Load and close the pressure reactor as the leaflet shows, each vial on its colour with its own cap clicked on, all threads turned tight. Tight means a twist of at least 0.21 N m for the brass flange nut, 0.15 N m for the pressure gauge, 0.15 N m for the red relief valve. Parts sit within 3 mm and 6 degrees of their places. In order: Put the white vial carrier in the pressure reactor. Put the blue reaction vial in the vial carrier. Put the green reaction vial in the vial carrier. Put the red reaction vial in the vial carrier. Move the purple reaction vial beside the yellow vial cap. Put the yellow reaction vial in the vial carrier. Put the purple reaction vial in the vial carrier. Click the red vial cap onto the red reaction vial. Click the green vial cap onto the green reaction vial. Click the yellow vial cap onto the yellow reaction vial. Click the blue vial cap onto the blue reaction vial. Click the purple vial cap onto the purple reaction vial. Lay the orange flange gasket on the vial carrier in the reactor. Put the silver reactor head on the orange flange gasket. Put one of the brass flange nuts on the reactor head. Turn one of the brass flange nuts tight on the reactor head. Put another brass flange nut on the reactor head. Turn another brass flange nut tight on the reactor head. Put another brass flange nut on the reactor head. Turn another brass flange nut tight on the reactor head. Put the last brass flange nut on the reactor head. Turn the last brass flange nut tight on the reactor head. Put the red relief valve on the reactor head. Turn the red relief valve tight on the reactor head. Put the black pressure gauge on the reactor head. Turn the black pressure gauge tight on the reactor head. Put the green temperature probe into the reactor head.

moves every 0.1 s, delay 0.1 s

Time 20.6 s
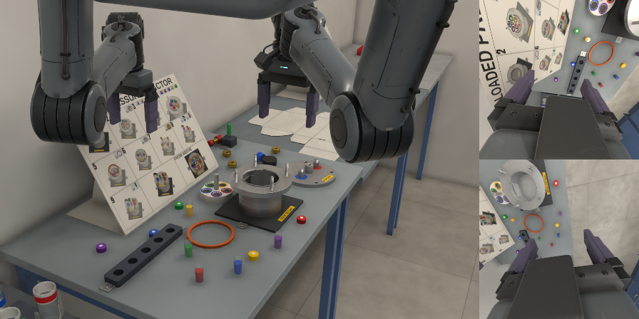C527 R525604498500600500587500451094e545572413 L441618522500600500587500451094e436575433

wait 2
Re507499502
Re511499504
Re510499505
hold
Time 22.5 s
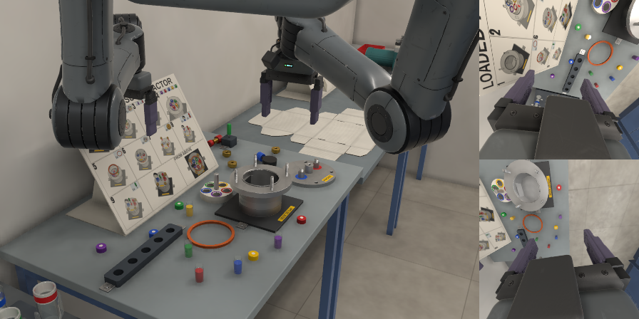C527 R527604502500600500592500460094e560571422 L441618518500600500592500460094e445575429

B523465552
B525462557
B527460562
B529457566
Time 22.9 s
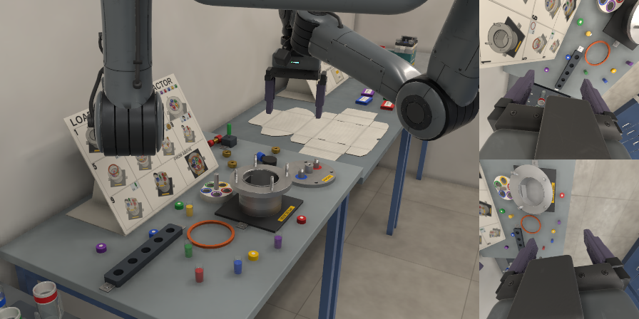C527 R530604510500600500598500478094e575571435 L443618509500600500597500478094e461575423

B531454569
B533452573
B535450576
B536448578
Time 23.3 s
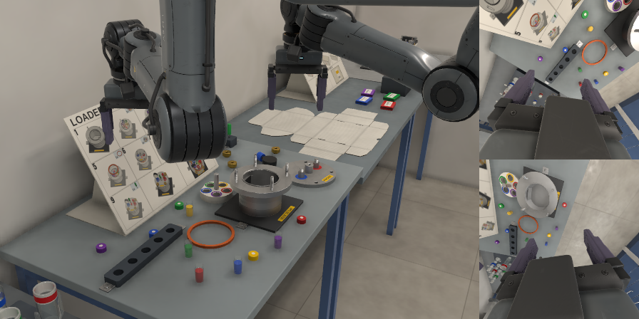C527 R532604519500600500600500500094e592571455 L446618499500600500600500500094e482575419

B537447580
B537447581
B537447582
B537446583
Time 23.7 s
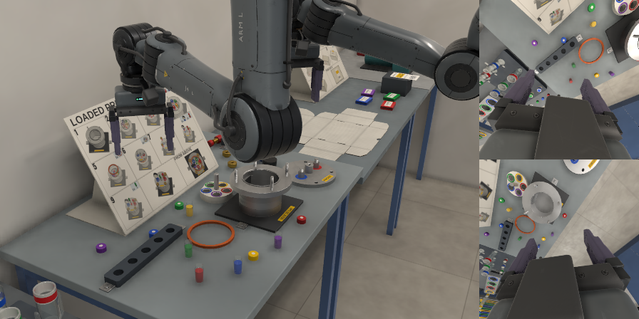C527 R531604530500600500597500525094e605571483 L453618490500600500597500525094e508575421

B538446582
B537447581
B536448579
B535449577
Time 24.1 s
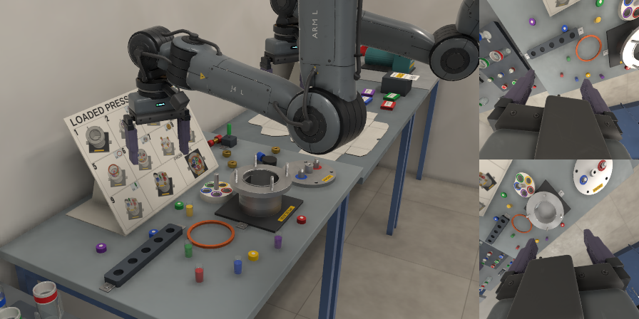C527 R527604541500600500587500548094e611571514 L462618482500600500588500548094e533575430

B534451575
B533453573
B531454569
B529457565
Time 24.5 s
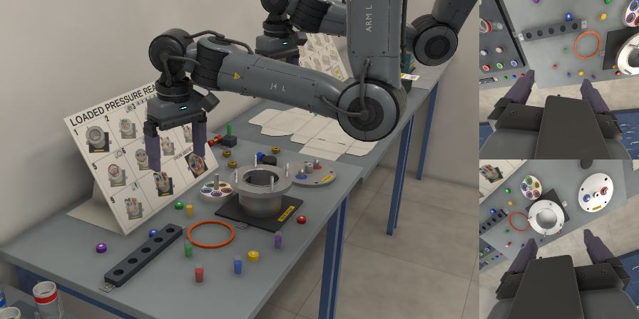C527 R522604549500600500574500567094e609571543 L472618477500600500574500567094e553575443

B527460561
B525463556
B522466551
B520469546
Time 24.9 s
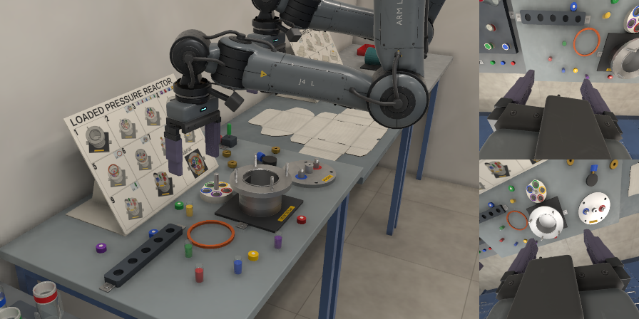C527 R516604555500600500560500580094e603571566 L480618475500600500560500580094e567575456

B517473540
B515477534
B512481528
B509486521
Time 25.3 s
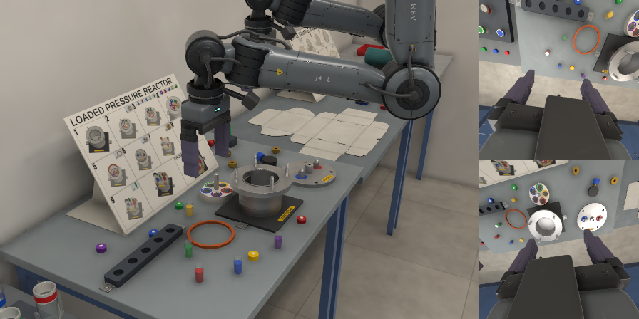C527 R512604558500600500550500586094e596571580 L486618475500600500550500586094e574575467

B506490515
B503494508
hold
hold
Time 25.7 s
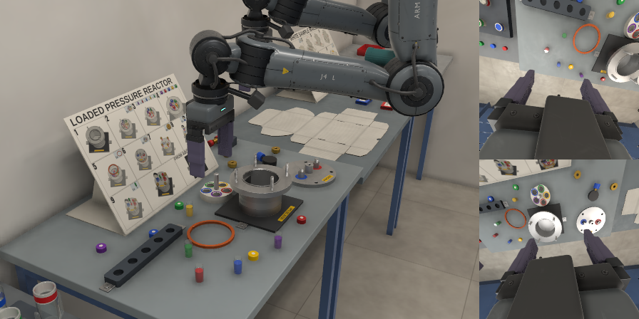C527 R510604559500600500547500588094e593571585 L488618475500600500547500588094e577575471

hold
hold
hold
R506506503 L500503507500504500460
R513513508 L500507517500508500460
